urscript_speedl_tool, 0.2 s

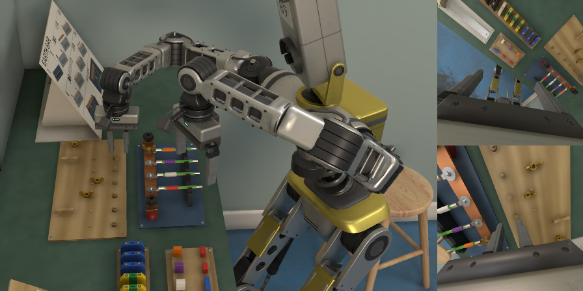R -223 1064 1458, 0 100 0, -100 0 -2, 26. L -13 840 1108, 0 100 0, -54 0 84, 110. Base. Camera 1152, 2 58 81, 100 -4 0

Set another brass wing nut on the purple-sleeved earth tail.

speedl(in_tool([0.050, 0.098, 0.026, -0.04, 0.01, -2.03]), a=5) # right
rq_move(194) # right
speedl(in_tool([0.000, 0.000, 0.000, 0.00, 0.00, 0.00]), a=5) # left
rq_move(0) # left
set_base([0.000, 0.000, 0.00])
